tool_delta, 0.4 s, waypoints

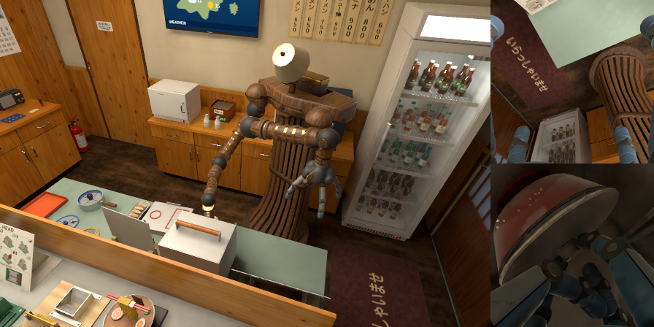R -152 1203 821, 6 56 -83, -4 -83 -56, 0, tips 0 35 122, 23 -1 185, 0 33 179, -23 0 186. L 319 777 825, 0 100 1, -100 0 -5, 195, tips 0 110 179, 110 0 179, 0 -110 179, -110 0 179. Base. Camera 1319, 2 60 80, 100 -3 0

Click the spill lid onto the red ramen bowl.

R497499504i490500496m500500500r510500496 L500500500 B500500500
